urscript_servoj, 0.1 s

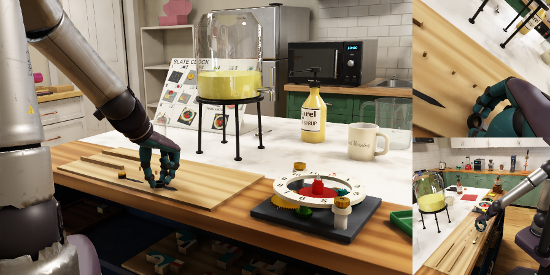R joints -93 11 -34 121 -32 19 55, 300 360 27, 0 -1 -100, 83 56 0, 22, tips 15 27 124, 24 63 125, 6 64 125, -10 40 64, -21 39 58. Torso joints 613. Base. Camera 187 -543 359, 24 94 -25, 97 -26 -3
servoj([-1.6256, 0.1966, -0.5983, 2.1165, -0.5635, 0.3304, 0.9628])
rq_move(198)
set_thumb([0.015, 0.027, 0.124])
set_index([0.024, 0.063, 0.125])
set_middle([0.006, 0.064, 0.125])
set_ring([-0.010, 0.040, 0.064])
set_little([-0.021, 0.039, 0.058])
set_torso([0.613])
set_base([0.000, 0.000, 0.0000])

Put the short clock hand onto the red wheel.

servoj([-1.6056, 0.1084, -0.5712, 2.0729, -0.5245, 0.4450, 0.8776])
rq_move(239)
set_thumb([0.015, 0.032, 0.123])
set_index([0.024, 0.060, 0.125])
set_middle([0.006, 0.060, 0.125])
set_ring([-0.010, 0.040, 0.062])
set_little([-0.021, 0.039, 0.056])
